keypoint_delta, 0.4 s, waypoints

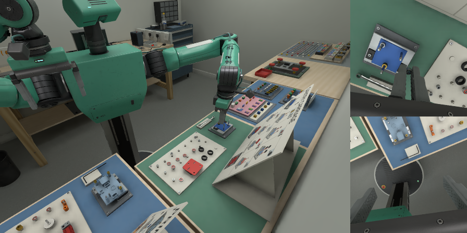R -328 215 419, 0 100 0, -85 0 -52, 110. L 186 470 625, -1 100 -1, -48 -1 -88, 9. Camera 556, -3 58 82, 100 5 0

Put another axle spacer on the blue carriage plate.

R500500500 L515508509506500508498499493
